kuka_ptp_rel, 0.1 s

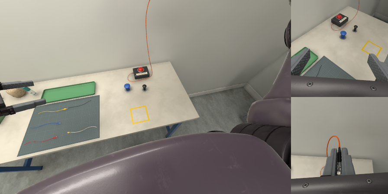R joints 115 52 -72 99 -84 -15 -51, 613 -229 522, 81 7 -58, 9 -100 0, 7. L joints 19 126 -43 121 10 44 -92, 443 307 321, 46 -73 -50, -85 -53 0, 110. Torso joints 740. Camera 121 -18 637, 51 -15 -84, -27 -96 0

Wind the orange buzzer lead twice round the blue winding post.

R: PTP_REL {A1 4.19, A2 -1.33, A3 -4.01, A4 -1.42, A5 0.02, A6 1.08, A7 2.09}
R: GRIP(0.4)
L: PTP_REL {A1 0.09, A2 0.06, A3 0.05, A4 0.01, A5 -0.02, A6 0.06, A7 0.11}
SET_torso({t1 -0.8})
